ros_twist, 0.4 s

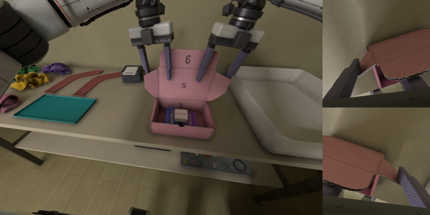R 556 -122 180, 0 14 -99, 18 -97 -14, 95. L 549 83 181, 1 -14 -99, -12 -98 14, 72. Base. Head 9 43. Camera 152 13 389, 72 11 -68, 15 -99 0

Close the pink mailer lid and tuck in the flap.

right_twist: {linear: {x: -0.034, y: 0.056, z: -0.004}, angular: {x: -0.01, y: 0.11, z: -0.72}}
right_gripper: {position: 0.059}
left_twist: {linear: {x: -0.031, y: -0.058, z: -0.006}, angular: {x: 0.00, y: 0.10, z: 0.72}}
left_gripper: {position: 0.061}
cmd_vel: {linear: {x: 0.000, y: 0.000}, angular: {z: 0.000}}
head: {pan: 0.00, tilt: 0.00}
